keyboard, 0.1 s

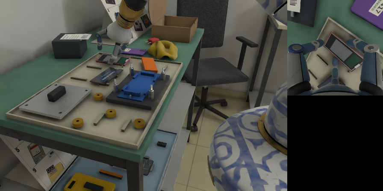R -134 311 849, -44 84 30, 82 52 -23, 66, tips 0 -41 144, 35 20 144, -36 20 143. Base. Camera 1208, 0 51 86, 100 1 0

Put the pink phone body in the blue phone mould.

> f2 x15 thumb 0 4 -5 index -3 -2 -4 middle 3 -1 -3
